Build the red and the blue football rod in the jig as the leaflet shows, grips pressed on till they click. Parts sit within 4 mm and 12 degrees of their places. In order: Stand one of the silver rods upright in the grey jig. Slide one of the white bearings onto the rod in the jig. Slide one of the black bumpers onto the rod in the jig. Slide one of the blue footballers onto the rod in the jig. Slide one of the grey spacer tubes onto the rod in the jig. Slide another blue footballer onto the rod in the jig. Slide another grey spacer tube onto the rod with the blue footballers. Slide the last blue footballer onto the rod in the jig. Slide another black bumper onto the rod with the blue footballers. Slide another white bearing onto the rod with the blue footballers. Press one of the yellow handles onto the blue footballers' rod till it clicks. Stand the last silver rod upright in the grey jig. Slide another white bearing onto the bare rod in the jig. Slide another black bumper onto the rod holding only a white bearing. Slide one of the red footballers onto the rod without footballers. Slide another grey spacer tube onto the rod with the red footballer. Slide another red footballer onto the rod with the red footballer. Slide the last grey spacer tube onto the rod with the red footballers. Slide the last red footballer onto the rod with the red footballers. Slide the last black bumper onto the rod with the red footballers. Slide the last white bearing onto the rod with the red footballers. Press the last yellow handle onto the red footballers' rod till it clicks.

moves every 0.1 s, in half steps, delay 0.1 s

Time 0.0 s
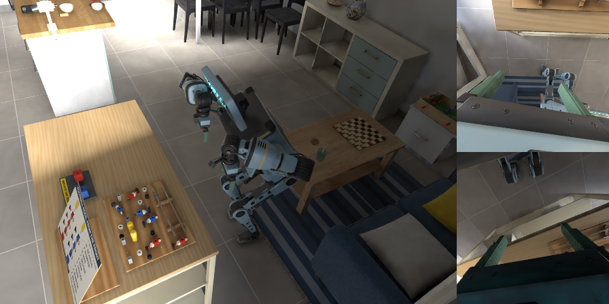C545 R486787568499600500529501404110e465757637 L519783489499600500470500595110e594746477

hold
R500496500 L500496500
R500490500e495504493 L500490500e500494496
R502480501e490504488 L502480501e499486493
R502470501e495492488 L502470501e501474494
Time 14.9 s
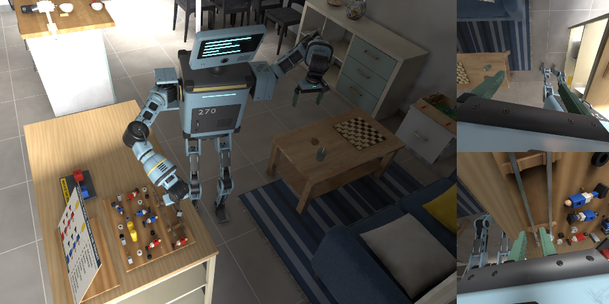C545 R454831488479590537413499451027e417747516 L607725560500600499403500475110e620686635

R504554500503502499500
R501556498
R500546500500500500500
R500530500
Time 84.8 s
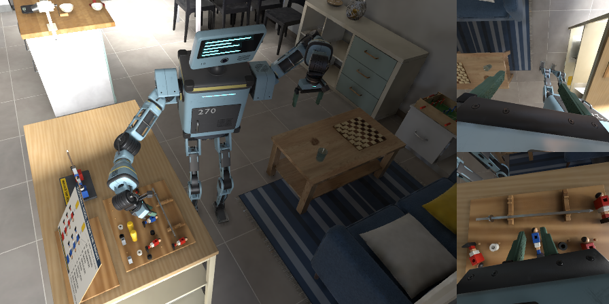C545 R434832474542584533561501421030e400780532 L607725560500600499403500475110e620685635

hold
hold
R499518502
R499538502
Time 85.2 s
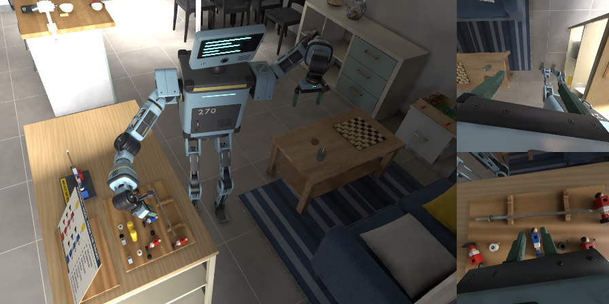C545 R434832474542584533561500421030e400780532 L607725560500600499403500475110e620685635

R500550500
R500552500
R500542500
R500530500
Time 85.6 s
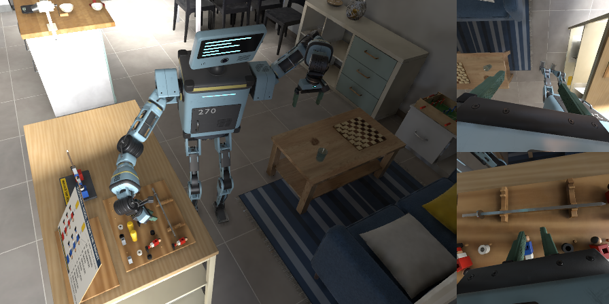C545 R434843475542584533561501421030e403783532 L607725560500600499403500475110e620685635

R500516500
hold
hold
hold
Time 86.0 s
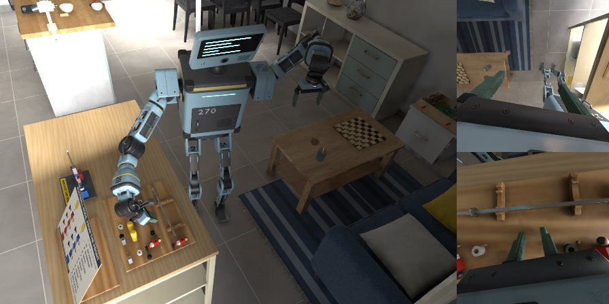C545 R434846475542584533561500421030e404784532 L607725560500600499403500475110e620685635

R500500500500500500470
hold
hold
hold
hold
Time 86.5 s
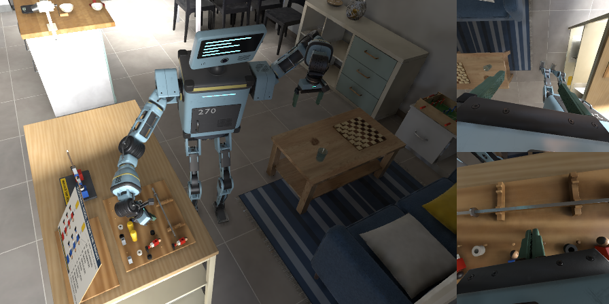C545 R434846475542584533561500421000e404784532 L607725560500600499403500475110e620685635

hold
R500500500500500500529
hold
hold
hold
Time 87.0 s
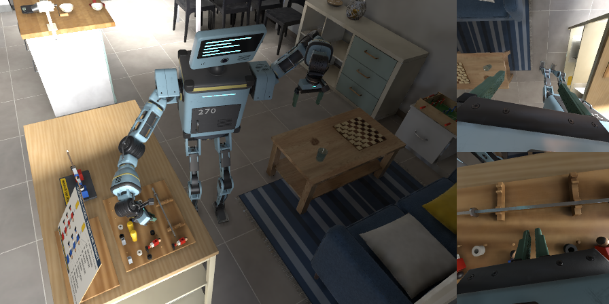C545 R434846475542584533561500421018e404784532 L607725560500600499403500475110e620685635

hold
hold
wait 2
R500484500
R500468500
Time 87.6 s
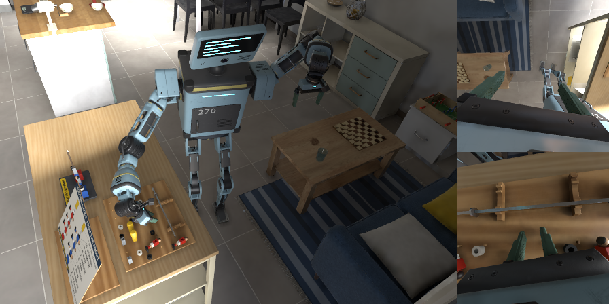C545 R434846475542584533561501421029e404784532 L607725560500600499403500475110e620685635

R498452499
R500446500
R500454500
R500468500
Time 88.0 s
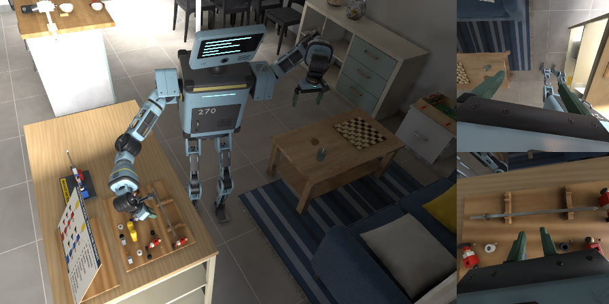C545 R434835475542585533561500421029e400781532 L607725560500600499403500475110e620685635

R500484500
hold
R500500500
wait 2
R496478498499502502500
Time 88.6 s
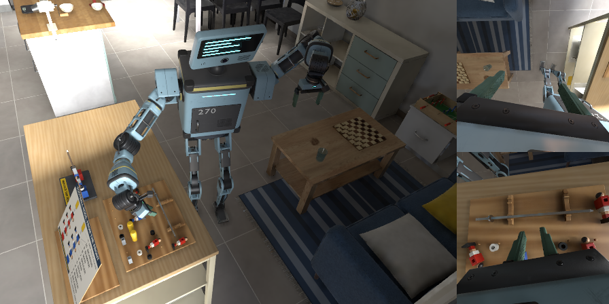C545 R434832475542584533561501421029e399780532 L607725560500600499403500475110e620685635

R489454499496502503500
R471428499495500506500
R451412500493498510540
R430404496492500512540e451440509
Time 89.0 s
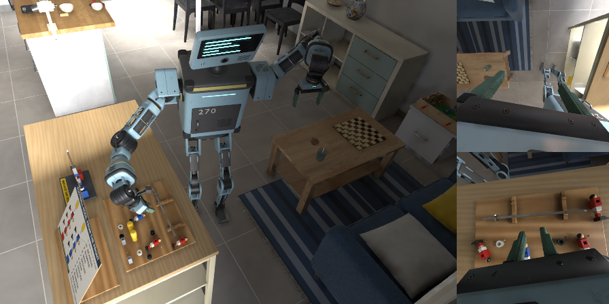C545 R432825474541586531560500420029e395777533 L607725560500600499403500475110e620685635

R416408498491500513531e449430512
R407412498491500513500e454430515
R405418497491500513500e463436515
R411438499495500511500e474448511
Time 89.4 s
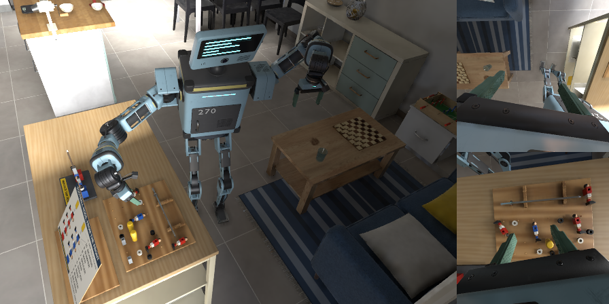C545 R413802474531592524560500420070e384762536 L607725560500600499403500475110e620685635

R427456499495500506500e482462509
R451486500
R473508500
R487510498
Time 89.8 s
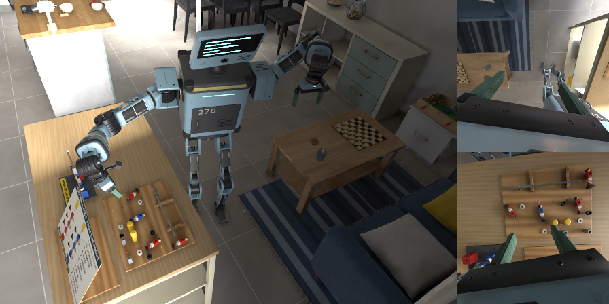C545 R397793474527594520560500420070e380754538 L607725560500600499403500475110e620685635

R496504498
hold
hold
hold
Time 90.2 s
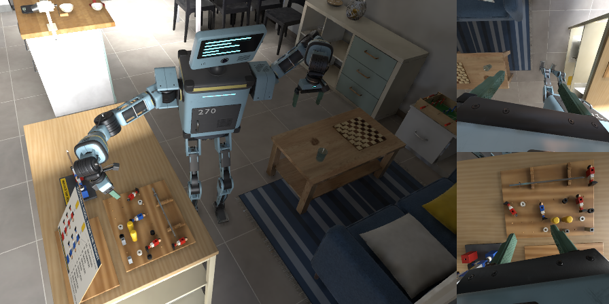C545 R395794474527594520560500420070e380754538 L607725560500600499403500475110e620685635

R504486500500500500460
R511476501500500500460
R521496504500500500460
R533528506
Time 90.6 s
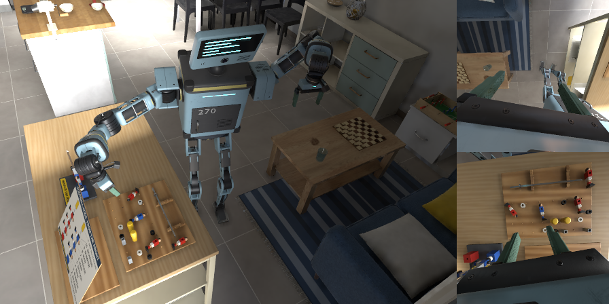C545 R397791474527594520560500420047e380754538 L607725560500600499403500475110e620685635

R546562507501500498500
R553586507502502496500
R555602508504502497500
R555608508502502496500
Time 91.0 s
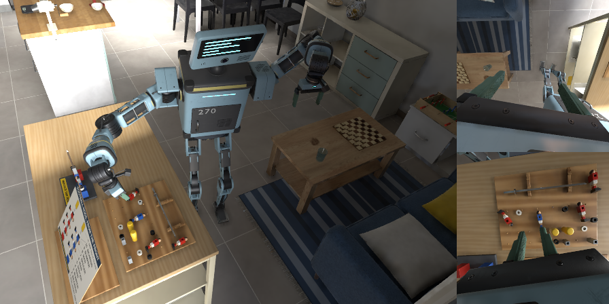C545 R407806475528594521560501420029e380759539 L607725560500600499403500475110e620685635

R548606507
R538596506501502498500
R523572503
R511546501
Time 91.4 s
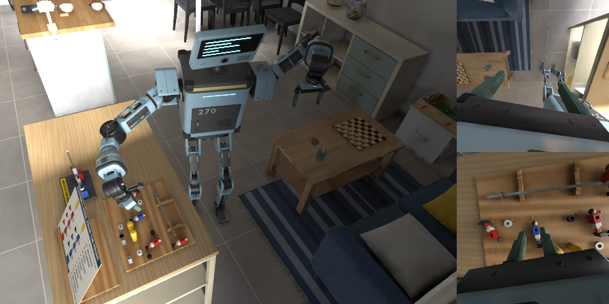C545 R417829477529593522559501419029e383768539 L607725560500600499403500475110e620685635

R504522502
hold
hold
hold
hold
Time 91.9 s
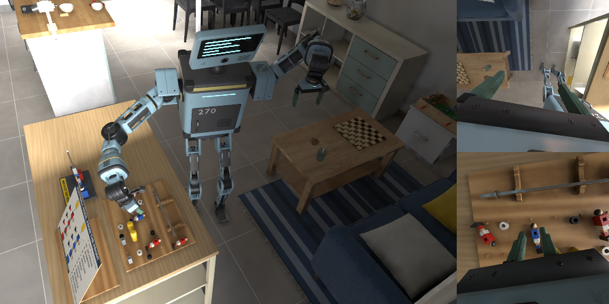C545 R418833477529593522559501419029e384771539 L607725560500600499403500475110e620685635

R500518500
R500538500
R500550500
R500550500
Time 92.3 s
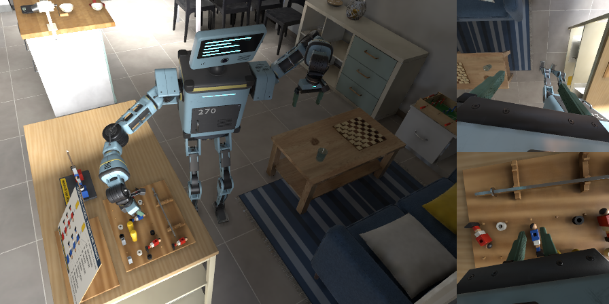C545 R418838477529593522559501419029e386772539 L607725560500600499403500475110e620685635

R500542500
R500530500
R500514500
hold
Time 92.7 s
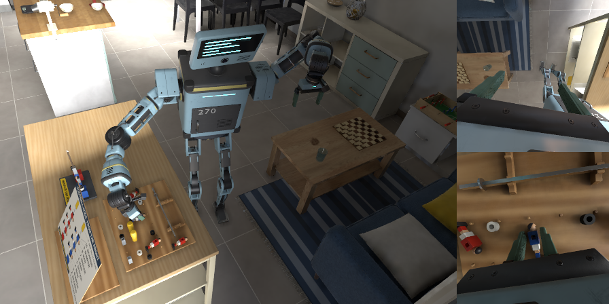C545 R418846477529593522559501419029e388776538 L607725560500600499403500475110e620685635

hold
R500500500500500500471
hold
hold
hold
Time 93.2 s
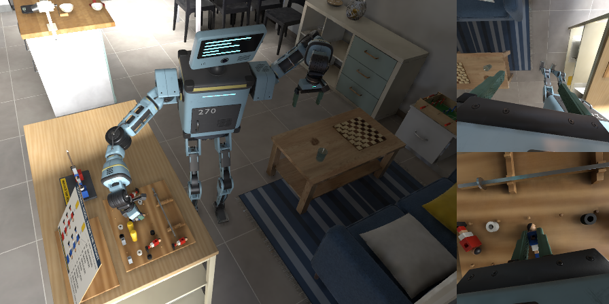C545 R418847477529593522559501419017e388776538 L607725560500600499403500475110e620685635

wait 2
R500480500500502500500
R497458505500508500500
R488434519500516500500
R477420536500526500500
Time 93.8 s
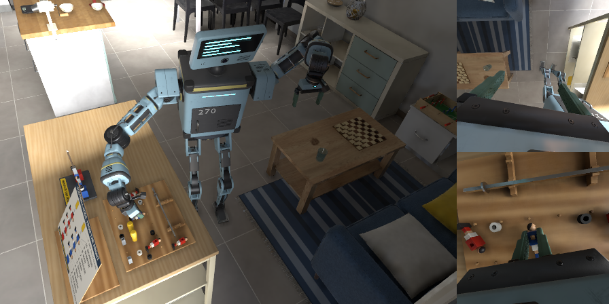C545 R418842477530593521556501417017e386774539 L607725560500600499403500475110e620685635

R466410550501536498500
R459408558501544498500
R452410559501550498500
R447410556501554498500
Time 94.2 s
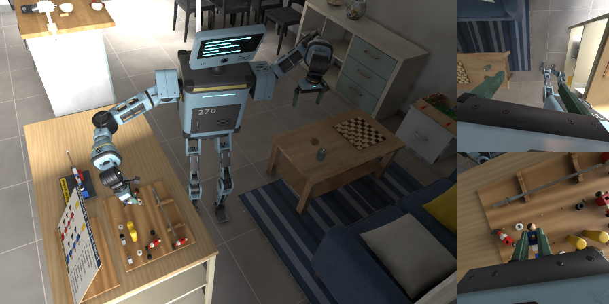C545 R412826486533593514538500407017e369762553 L607725560500600499403500475110e620685635

R441412551503556499500
R435412548503558499500
R431414543500560500500e481400596
R426414539500562500500
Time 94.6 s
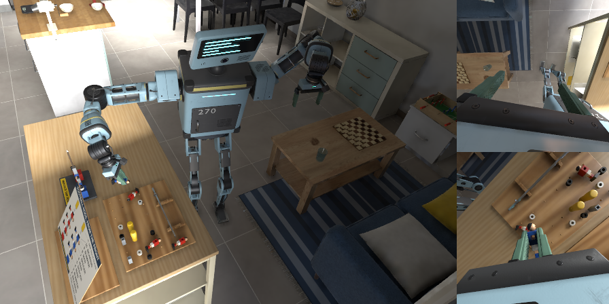C545 R400806497536593499497500400017e359739573 L607725560500600499403500475110e620685635

R421416532501560498500
R417416527500558500500
R413418521500556500500
R412420514500552500500
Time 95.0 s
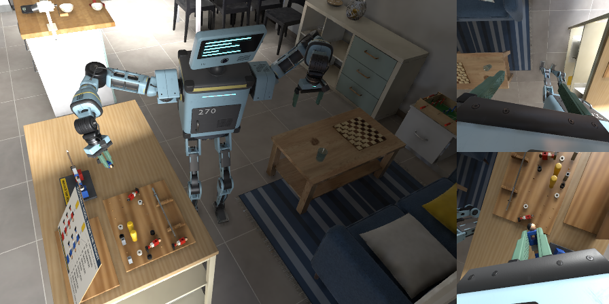C545 R381785506531593480447500415017e359721592 L607725560500600499403500475110e620685635

R407424507500548500500
R404426503502544501500
R403432496501536503500
R407442489499526502500
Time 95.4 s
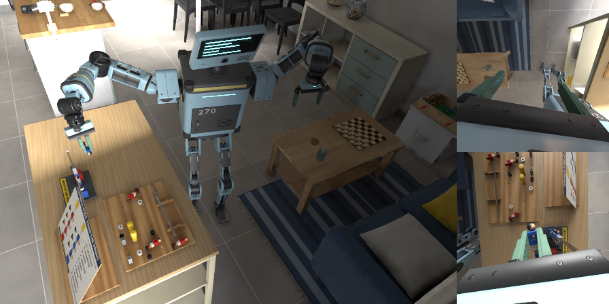C545 R363770508523593471422500438017e361713600 L607725560500600499403500475110e620685635

R421464487500514500500
R439486487
R464508491
R487524495
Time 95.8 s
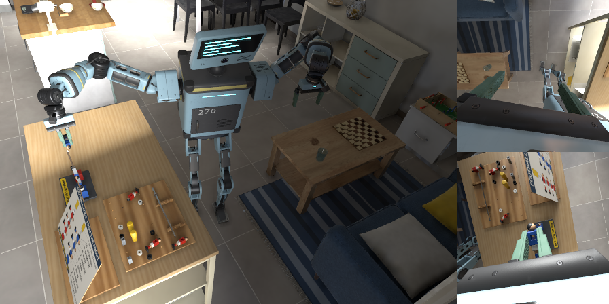C545 R345759506517593468412500452017e361714595 L607725560500600499403500475110e620685635

R496526498
R500522500
R502518501
R502516501
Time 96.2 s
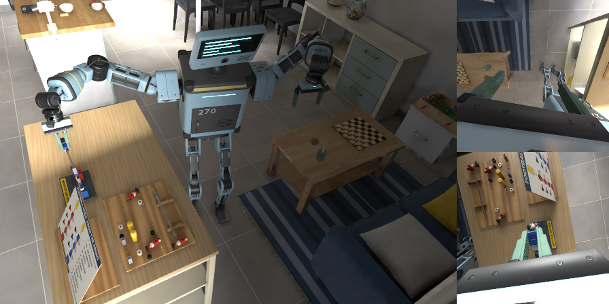C545 R341764505517593468413499452017e360716594 L607725560500600499403500475110e620685635

R500510500
hold
hold
hold
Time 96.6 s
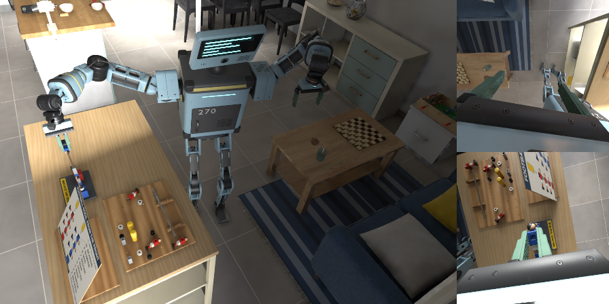C545 R341766505517593468413499452017e360716594 L607725560500600499403500475110e620685635

hold
R500518500500500500509
R500534500
R501538498495500497500
R501534498488500494500
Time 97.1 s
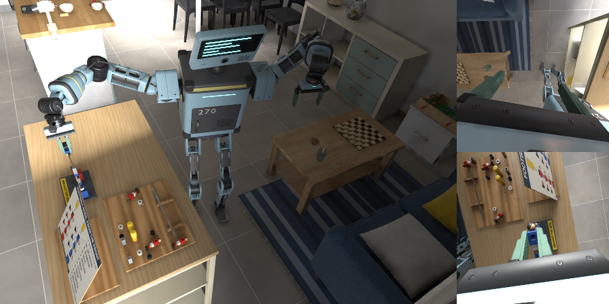C545 R341771505517593468413500451017e360717594 L607725560500600499403500475110e620685635

R500540500475500487500
R502548501464500482500
R501552498461500480509
R499552497463500479500
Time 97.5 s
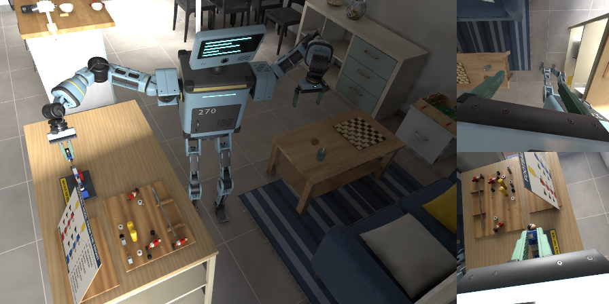C545 R342780505527582449413499452018e358722601 L607725560500600499403500475110e620685635

R499544497474500485500
R501536498486500493500
R502530501
R502524501
